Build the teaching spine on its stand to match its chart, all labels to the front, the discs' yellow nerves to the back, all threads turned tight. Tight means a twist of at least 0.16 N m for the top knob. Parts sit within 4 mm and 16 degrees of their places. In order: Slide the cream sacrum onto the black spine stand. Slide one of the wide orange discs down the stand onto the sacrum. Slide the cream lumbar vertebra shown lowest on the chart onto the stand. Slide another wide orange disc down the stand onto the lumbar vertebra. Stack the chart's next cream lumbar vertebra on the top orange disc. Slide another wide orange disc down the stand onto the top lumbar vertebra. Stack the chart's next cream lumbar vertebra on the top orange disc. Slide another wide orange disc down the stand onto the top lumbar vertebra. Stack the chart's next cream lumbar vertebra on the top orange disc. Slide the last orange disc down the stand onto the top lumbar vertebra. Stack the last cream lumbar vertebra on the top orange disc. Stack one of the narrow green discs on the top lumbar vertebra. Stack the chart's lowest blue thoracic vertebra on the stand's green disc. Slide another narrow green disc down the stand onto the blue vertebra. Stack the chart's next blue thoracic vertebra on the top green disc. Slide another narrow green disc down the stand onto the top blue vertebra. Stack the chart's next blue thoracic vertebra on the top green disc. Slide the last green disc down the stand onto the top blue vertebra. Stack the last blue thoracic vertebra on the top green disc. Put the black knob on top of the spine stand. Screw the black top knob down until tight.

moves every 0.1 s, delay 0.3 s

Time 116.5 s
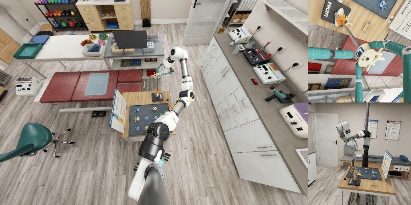C562 R516702432458591501409458501042t500482668i527515700m471514701e568677354 E431561

hold
R499499499
hold
R499501499
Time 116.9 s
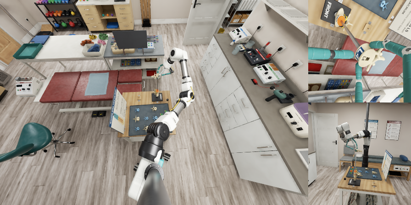C562 R516703432458591501409458501042t500482668i527515700m471514701e568678353 E431561

R499507498
R500514498
R500519498
R500523498
R499530499
R499540499
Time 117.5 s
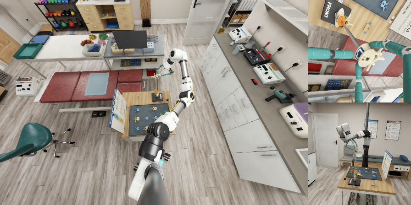C562 R516705432458591501409458501042t500482668i527515700m471514701e569678353 E431561

R499552499
R499562499
R499568498501500500500
R499571498
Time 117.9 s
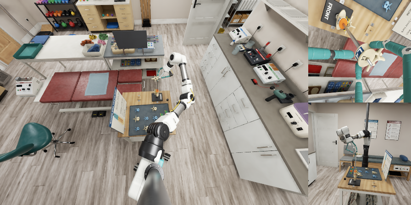C562 R516715433458591501409458501042t500482668i527514700m471514701e570682351 E431561

R499572499
R499570499
R499563499
R499555498
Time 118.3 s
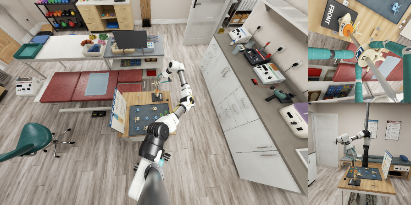C562 R516736433458591502409458500042t500482668i527514700m471514701e571690346 E431561

R499541499
R499529498
R499516499
hold
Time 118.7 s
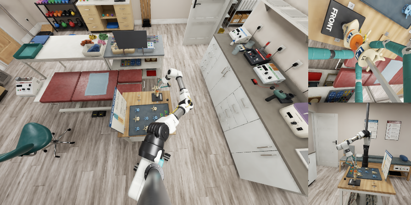C562 R516758433458591502409458500042t500482668i528515700m471514701e570697344 E431561

hold
hold
Ri511506500m489506500
hold
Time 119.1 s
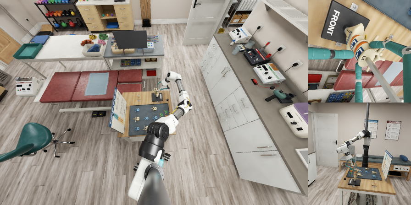C562 R516765433457590502410457500042t500482668i528515700m471514700e569700343 E431561

Ri512507501m488507501
Ri506504500m494504500
R499498498i500501500m501501499
Ri497499500m504500499
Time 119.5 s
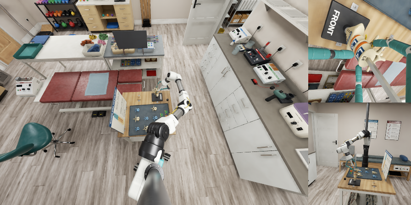C562 R516766433457590502409457500055t500482668i536520700m462519701e569700343 E431561

Ri497499500
hold
hold
hold
hold
